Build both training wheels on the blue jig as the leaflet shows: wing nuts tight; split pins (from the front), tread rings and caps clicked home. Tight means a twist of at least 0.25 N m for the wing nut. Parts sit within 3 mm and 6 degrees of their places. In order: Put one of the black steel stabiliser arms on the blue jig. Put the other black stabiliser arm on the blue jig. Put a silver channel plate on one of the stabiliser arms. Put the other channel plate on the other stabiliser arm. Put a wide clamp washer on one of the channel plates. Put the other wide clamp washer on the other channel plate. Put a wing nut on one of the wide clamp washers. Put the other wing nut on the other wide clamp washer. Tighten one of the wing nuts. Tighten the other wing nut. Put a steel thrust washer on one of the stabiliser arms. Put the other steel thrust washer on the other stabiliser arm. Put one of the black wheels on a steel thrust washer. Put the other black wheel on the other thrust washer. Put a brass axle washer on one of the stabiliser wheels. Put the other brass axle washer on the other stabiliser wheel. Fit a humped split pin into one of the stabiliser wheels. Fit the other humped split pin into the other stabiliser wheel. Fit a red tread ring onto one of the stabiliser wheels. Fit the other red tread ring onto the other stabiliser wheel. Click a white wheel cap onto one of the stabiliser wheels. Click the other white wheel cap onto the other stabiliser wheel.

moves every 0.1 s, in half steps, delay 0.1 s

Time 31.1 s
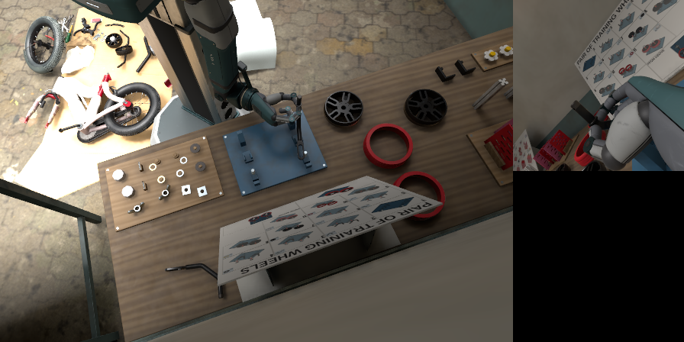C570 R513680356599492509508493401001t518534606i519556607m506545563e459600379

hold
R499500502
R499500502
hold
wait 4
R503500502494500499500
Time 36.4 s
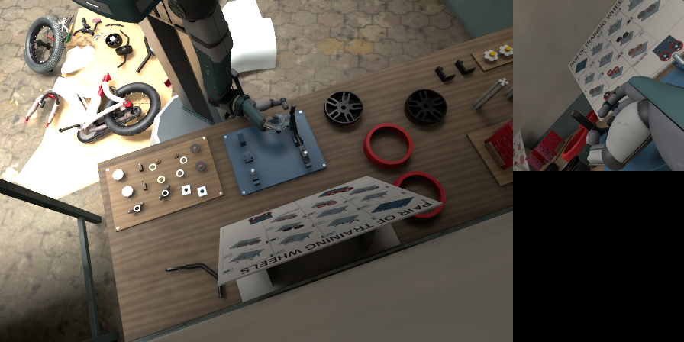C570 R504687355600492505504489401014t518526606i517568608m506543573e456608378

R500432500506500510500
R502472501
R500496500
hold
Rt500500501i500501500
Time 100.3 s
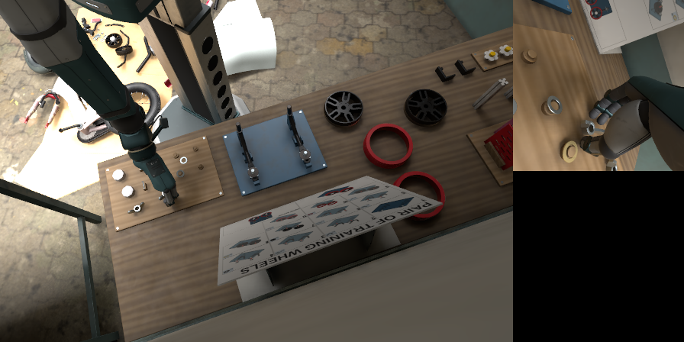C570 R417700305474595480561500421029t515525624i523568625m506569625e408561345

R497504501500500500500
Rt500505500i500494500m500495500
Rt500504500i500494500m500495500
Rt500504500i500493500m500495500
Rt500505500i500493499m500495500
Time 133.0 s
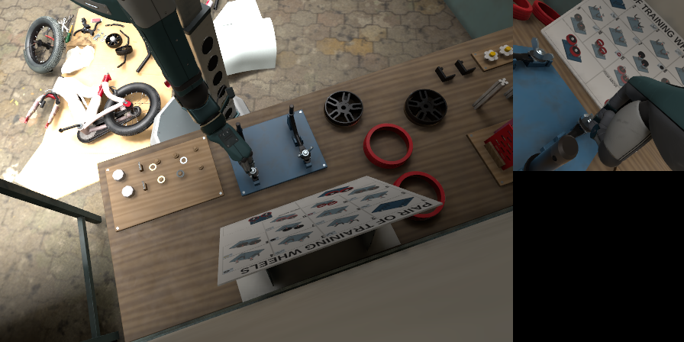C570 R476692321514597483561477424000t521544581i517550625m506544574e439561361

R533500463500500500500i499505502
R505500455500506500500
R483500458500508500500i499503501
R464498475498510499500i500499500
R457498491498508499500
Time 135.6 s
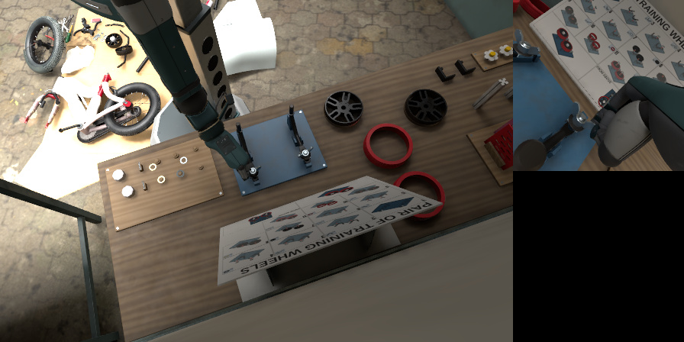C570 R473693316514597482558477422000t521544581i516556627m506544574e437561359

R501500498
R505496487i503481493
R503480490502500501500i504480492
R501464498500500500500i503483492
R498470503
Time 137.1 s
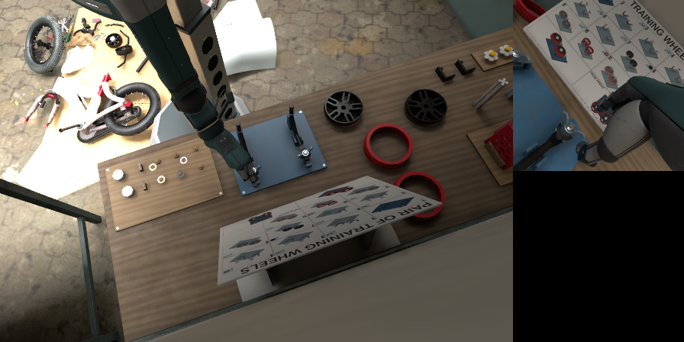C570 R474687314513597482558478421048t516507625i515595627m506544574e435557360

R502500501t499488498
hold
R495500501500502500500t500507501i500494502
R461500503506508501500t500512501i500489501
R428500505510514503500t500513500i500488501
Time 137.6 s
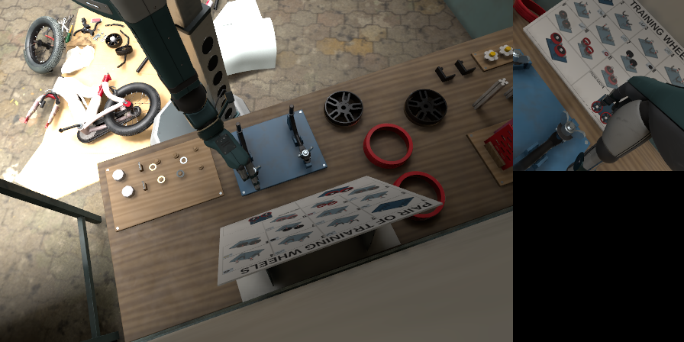C570 R473687314513598482557478421065t515493624i515602625m506544574e435557360

R410500508511518504500t500510497i500489496
R408500507511518504500t500510491i500489488
R406500506513520505500t500512484i500487483
R406500506513522505500t500509486i501490487
R404500507512522503500t501511491i502490494
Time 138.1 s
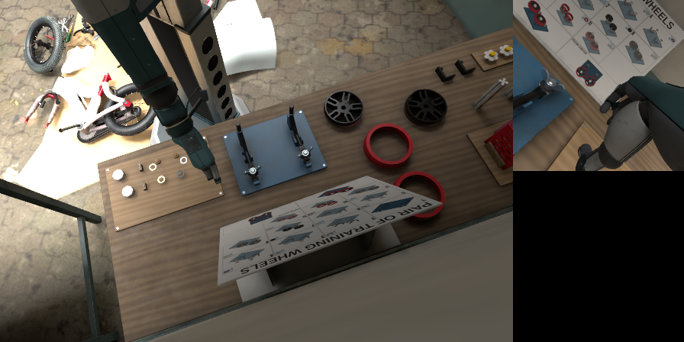C570 R450688316508599491543489411033t516513612i515579611m506544574e426552356

R404502507512522503500t500505498i500500501
R405500505512524503500t501509497i501493497m500500498
R410500504512522503500t500503499i500495499m501500500
R441500503508514502500m500500501
R474500501m500500501
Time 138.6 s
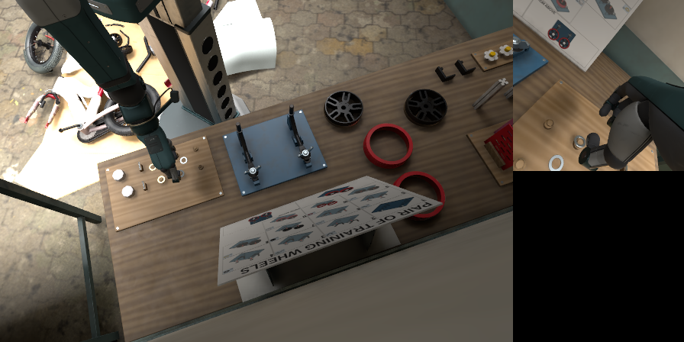C570 R427688319505600501525499403018t517523606i517569607m506544574e413548352

Rt500501500i500499500
Rt501507498i502492497m500500498
Rt501502500i500501500m500500501
Ri499502501m500500501
R501508498505506499500t500498501m500500501
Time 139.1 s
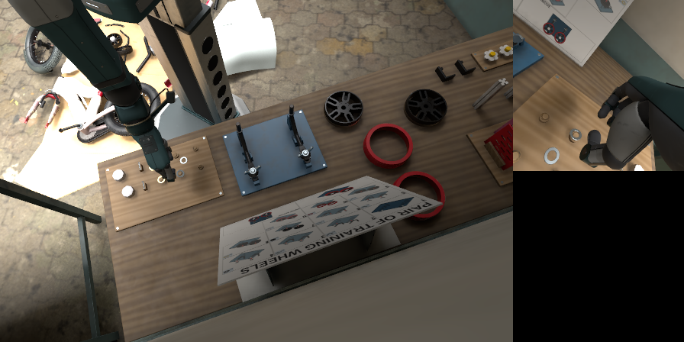C570 R425688319505600501524500403014t517527606i518567607m506543574e411548351

R501524494516514496500
R500536493525520496500i500501500
R501540491528520495500
R501540494525520496500
R503544495522518499500
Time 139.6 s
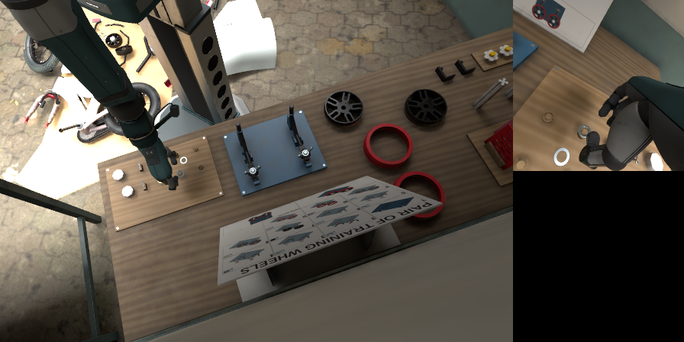C570 R426695318509598517510516402017t517525606i517569608m506544574e411551349

R500542496514512499500
R499538497507506500500
R500526500
hold
R499506502i500496501
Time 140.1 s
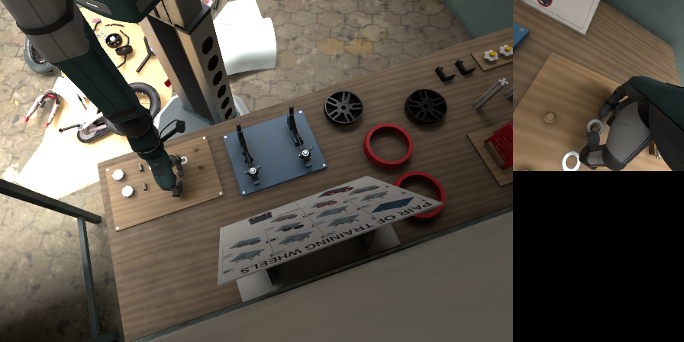C570 R426704318512596525503525403016t517525606i517568607m506543574e411560346

hold
Ri500496501
Ri501495500
R500506504i501495500
Ri501495500
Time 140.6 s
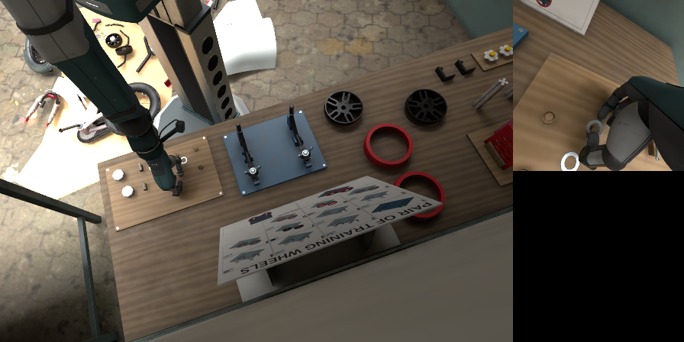C570 R426704317512596525503524403014t517524607i518564608m506543574e411560346

Ri500495500
Ri500495500
Ri500495500
Ri501495500
Ri501495500
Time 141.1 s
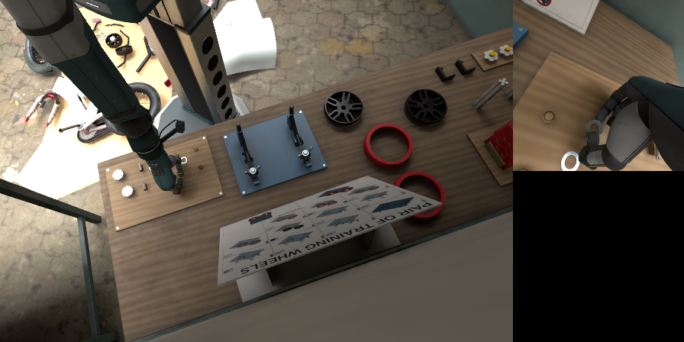C570 R426704317512596525503525403011t517525606i519557608m506543574e411560346

Ri501495500
Rt500502500i500500499
Rt500504499i500499498m500500498
Rm500500497
R502502501m500500497
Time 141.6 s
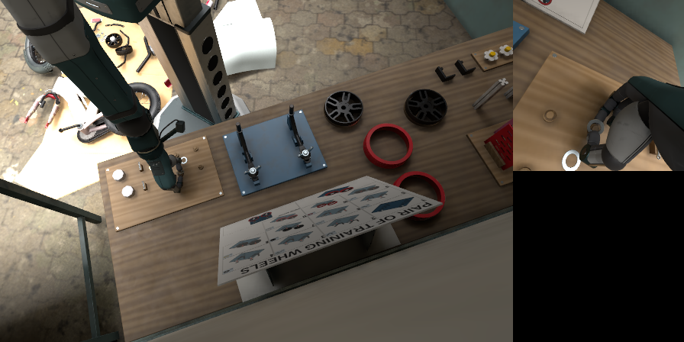C570 R426704318512596525503525403007t517527606i519554607m506544573e411560346

Rm500500497
hold
Rm500500497
R500500500
R500482500
R503458499
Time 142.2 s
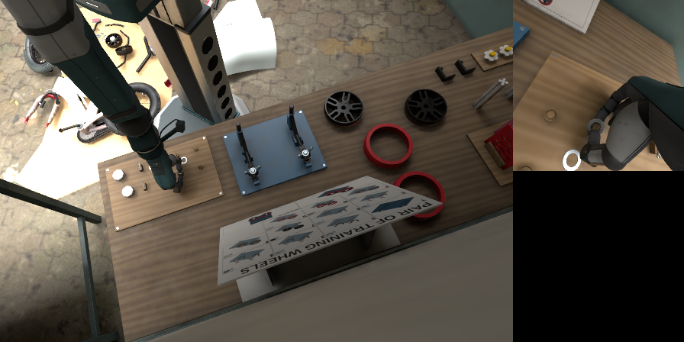C570 R426704318512596526503525403007t517527606i519554607m506544568e411560346

R507426504498498499500t500503499i500497499m500500499
R514404508498496499500i500497500m500501498
R532400516498492499500t500503501i500499502m500500507
R552412525497488498500t500504502
R575436538494484494500t500504501
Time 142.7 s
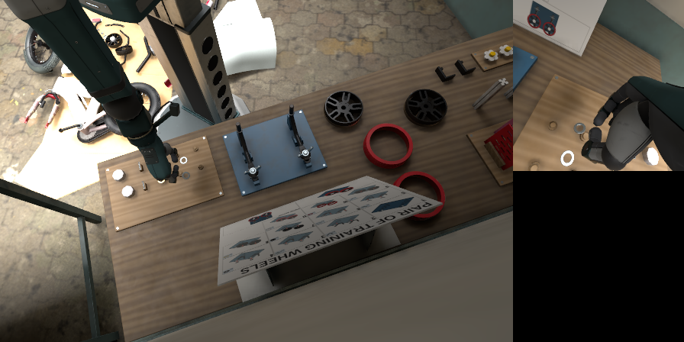C570 R430685319512596524506524403001t517531605i519551607m507544568e411543354

R568464534494486494500t500505500
R537486519t500505500
R513498505t500505500
Rt500505500
R500500500t500499500i499506500
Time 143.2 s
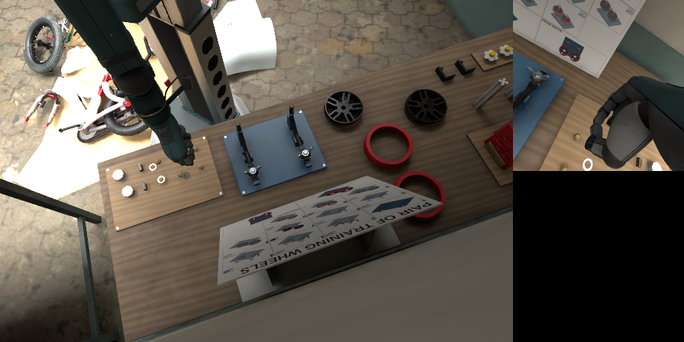C570 R441676325513597522515520403000t517538607i519551608m507543574e417535362

Rt500486500i498517500
hold
hold
hold
hold
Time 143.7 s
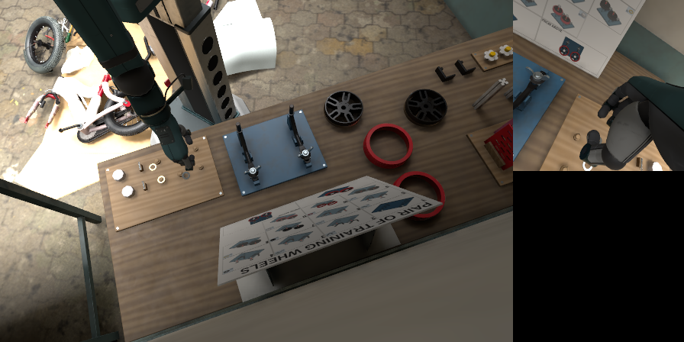C570 R441676325513597522515520403015t517526607i517568608m507544575e417535362

hold
hold
R466526478503508502500
R434552458504516505500
R418564446507518504500
R423560449507518504500
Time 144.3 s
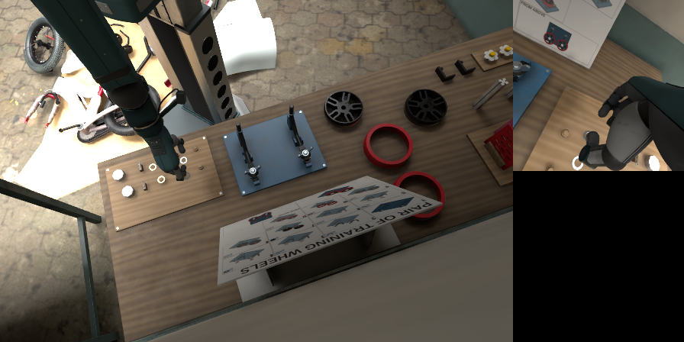C570 R433683319513596523508523403016t518525607i517568608m507544575e414540357

R449538468
hold
R492500498
R496498500500500500500
hold
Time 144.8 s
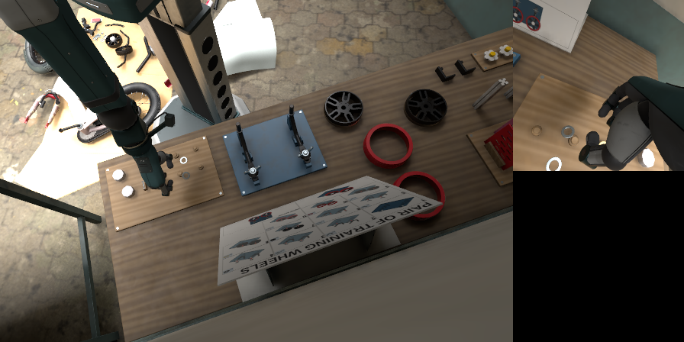C570 R425689314512596525501525403016t517525607i517568608m507544575e408547351

hold
Ri500501500
Rt513507502i499509503m499500505
Rt535523500i500534508m498511531
Rt546541490i505558499m497554550
Rt535554475i506556488m498597527
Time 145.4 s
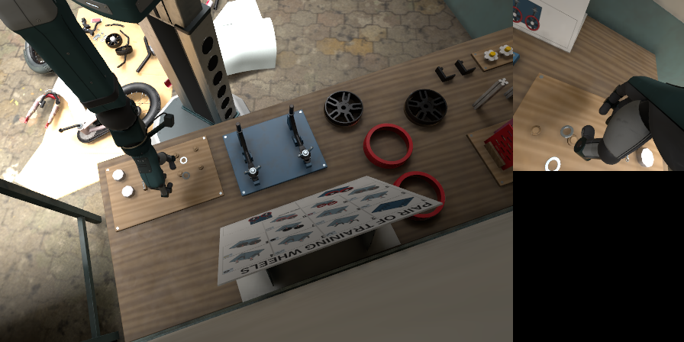C570 R424689314512596525501525403015t533533610i516582614m506544586e408547351

Rt508556467i509538482m500595492
Rt489540475i506515490
Rt489517489i504505495m501511492
Rt494501501i498491509m500493506
Rt497486510i491463525m499454520
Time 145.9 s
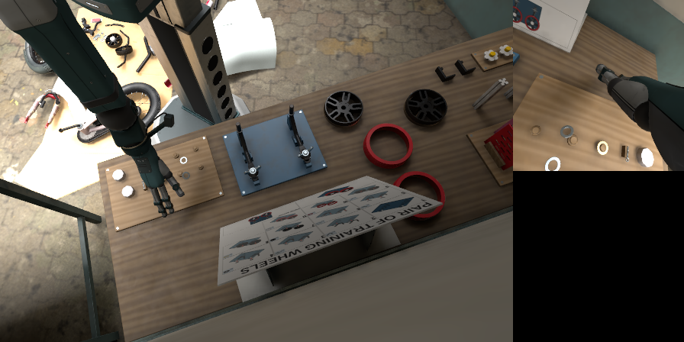C570 R424689314512596525501525403029t561601575i526641600m504650606e408547351

Rt489472513i490431527m500412500
Rt477461508i495422514m502413467
Rt467457495i500449501m503447454
Rt475469493i501480497
Rt487483496i500496499
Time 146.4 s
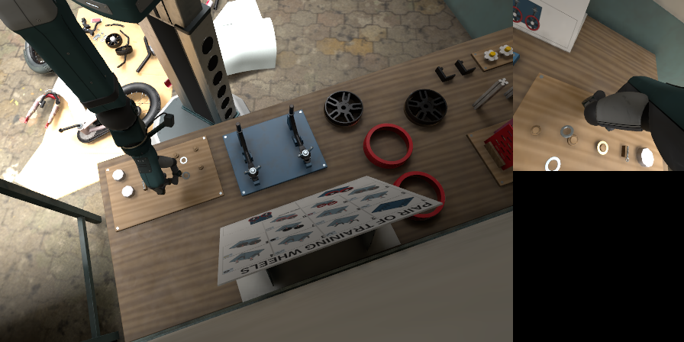C570 R424689314512596525501525403000t536562587i517556627m505547589e408547351

Rt495496498i500496499m500499494
R500500500498498499500t497498498i500496499m500500495
R505498503490490501500m500500496
R511498509483482502500
R515496511479478504500
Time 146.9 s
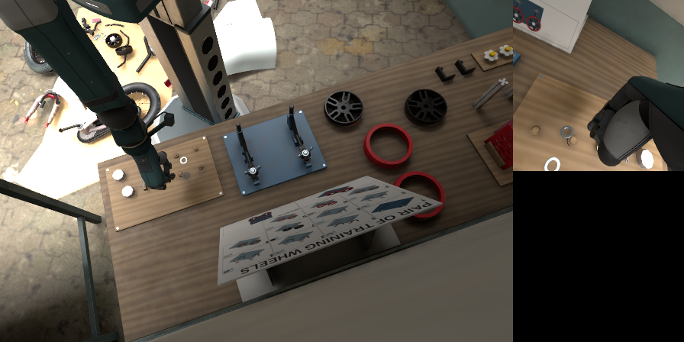C570 R425689314511597523503523403000t521544580i517549625m506544575e408547351

R514498512479476504500
R515498513478476506500
R516498512476476505500
R516496512476478505500
R515498511478480506500
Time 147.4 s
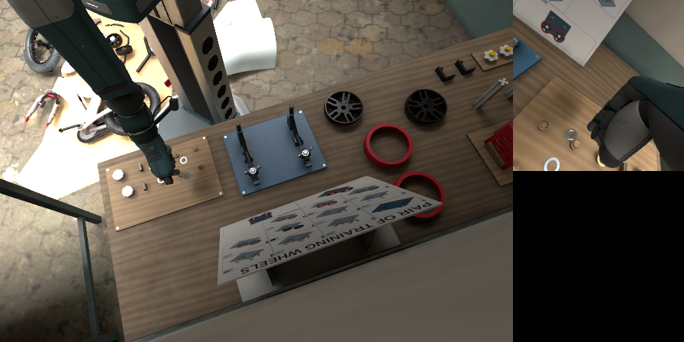C570 R428689316504600505524504403000t521544580i517548625m506544574e412548352

R509498508486486504500
hold
hold
hold
R500528500
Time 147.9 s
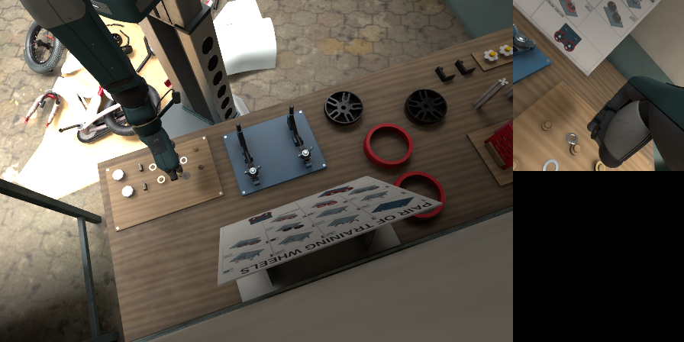C570 R430688317502600495534495406000t521544580i517548625m506544574e414549352

R500552500
R500552500
R500536500
R501526503
R500522500
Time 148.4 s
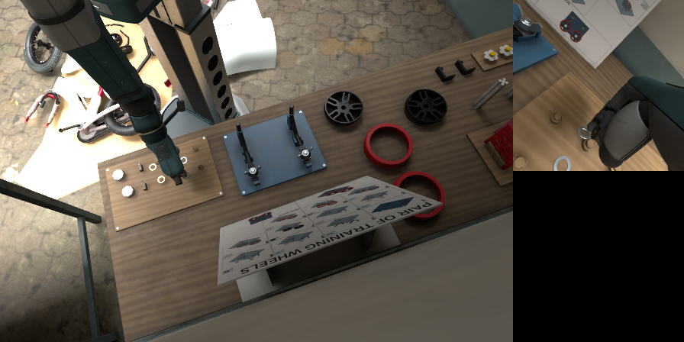C570 R430698317502600496534495406000t521544580i517548625m506544574e415558348

R503514495
R506506490
R510506487
R508504486
R505492491i499504501
